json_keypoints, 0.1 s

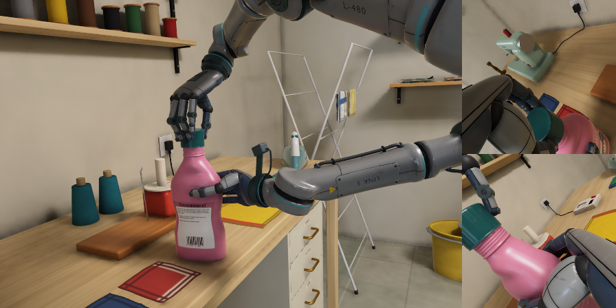R 643 308 157, 50 85 -16, 86 -51 0, 60, tips 15 10 123, 21 85 123, 4 85 123, -13 84 120, -28 81 107. L 648 318 272, -2 3 -100, 21 -98 -3, 41, tips 16 -17 122, 22 -73 123, 4 -73 123, -12 -65 120, -27 -70 108. Camera -103 567 369, 90 -40 -18, -42 -91 -6
{"right": {"points": [582.8, 205.6, 176.8, 608.2, 327.9, 157.1, 676.9, 287.7, 157.0], "thumb": [15.1, 10.3, 122.7], "index": [21.4, 84.7, 123.0], "middle": [3.8, 85.1, 122.9], "ring": [-12.7, 84.5, 119.9], "little": [-27.7, 80.7, 106.6]}, "left": {"points": [650.2, 314.5, 392.2, 654.3, 287.8, 271.3, 641.4, 347.4, 273.1], "thumb": [16.0, -16.9, 122.0], "index": [22.0, -72.6, 123.2], "middle": [4.2, -73.3, 122.7], "ring": [-12.3, -65.4, 119.7], "little": [-27.5, -69.7, 108.0]}}

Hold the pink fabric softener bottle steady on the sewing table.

{"right": {"points": [582.6, 205.8, 176.6, 614.4, 324.3, 157.1, 670.3, 291.7, 156.9], "thumb": [17.4, 47.5, 112.4], "index": [20.9, 62.0, 121.2], "middle": [4.0, 70.0, 119.9], "ring": [-12.5, 79.5, 119.8]}, "left": {"points": [649.4, 317.3, 387.2, 653.0, 294.5, 267.2, 643.0, 339.9, 267.2], "thumb": [20.2, -53.8, 108.0], "index": [20.4, -46.9, 116.2], "middle": [4.6, -59.6, 118.5], "little": [-27.5, -69.6, 108.0]}}
